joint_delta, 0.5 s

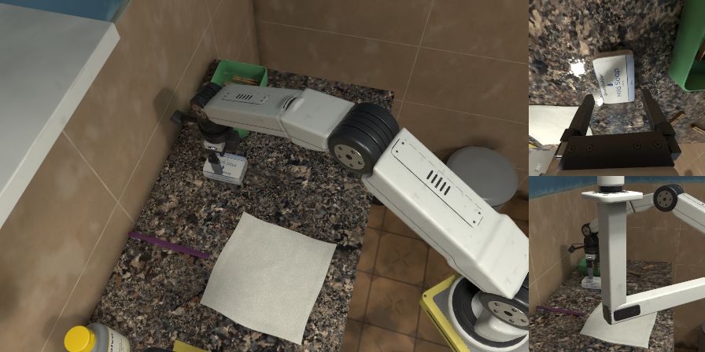R joints -25 57 61 0 62 -21, 651 250 980, -1 0 -100, 71 -70 0, 68. Camera 96 375 1834, 47 -18 -86, -47 -88 -7

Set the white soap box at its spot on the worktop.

R499512497500490502500
